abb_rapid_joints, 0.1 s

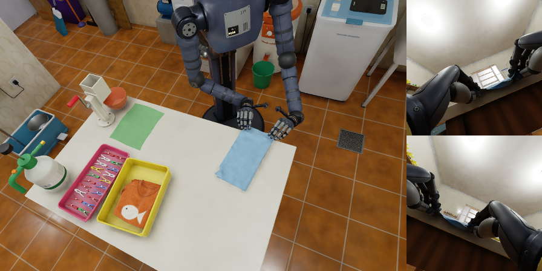R joints -1 3 -51 73 -117 -91 117, 448 -101 887, 87 -46 -18, 13 -14 98, 0, tips 12 39 125, 22 49 125, 3 51 126, -13 47 122, -27 49 109. L joints 20 5 -26 47 -31 71 50, 533 -23 889, 36 -91 -18, -13 14 -98, 0, tips 15 -37 126, 22 -50 126, 4 -51 127, -12 -47 122, -27 -49 109. Torso joints 775. Base. Camera 1020 -430 1879, -53 9 -84, 36 93 -12
T_ROB_R: MoveAbsJ [-1.1,3.0,-50.5,72.7,-116.9,-91.1,116.6], vmax, fine, tool0;
T_ROB_R: g_MoveTo 0.0;
T_ROB_R: Set_thumb [12.5,39.1,125.4];
T_ROB_R: Set_index [21.9,49.2,125.3];
T_ROB_R: Set_middle [3.2,50.8,126.3];
T_ROB_R: Set_ring [-12.9,46.7,122.0];
T_ROB_R: Set_little [-27.1,48.6,109.1];
T_ROB_L: MoveAbsJ [20.4,5.3,-25.9,46.9,-31.0,70.8,50.4], vmax, fine, tool0;
T_ROB_L: g_MoveTo 0.0;
T_ROB_L: Set_thumb [15.3,-37.2,125.6];
T_ROB_L: Set_index [21.9,-49.9,125.5];
T_ROB_L: Set_middle [4.2,-50.5,127.2];
T_ROB_L: Set_ring [-12.4,-47.3,121.8];
T_ROB_L: Set_little [-27.4,-48.9,108.8];
Set_torso [775.4];
Set_base [0.0,0.0,0.0];

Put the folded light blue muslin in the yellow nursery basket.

T_ROB_R: MoveAbsJ [-1.5,3.3,-50.4,74.7,-116.4,-90.3,115.5], vmax, fine, tool0;
T_ROB_R: g_MoveTo 0.2;
T_ROB_R: Set_thumb [19.4,78.8,104.6];
T_ROB_R: Set_index [18.2,28.3,115.0];
T_ROB_R: Set_middle [4.6,38.4,119.4];
T_ROB_R: Set_ring [-12.9,47.1,121.9];
T_ROB_R: Set_little [-27.5,49.4,109.1];
T_ROB_L: MoveAbsJ [19.6,6.2,-26.2,49.9,-31.3,68.6,51.7], vmax, fine, tool0;
T_ROB_L: Set_thumb [20.0,-76.3,105.0];
T_ROB_L: Set_index [18.3,-29.1,115.6];
T_ROB_L: Set_middle [5.2,-36.7,120.1];
T_ROB_L: Set_ring [-12.4,-47.4,121.7];
T_ROB_L: Set_little [-27.4,-48.7,108.7];
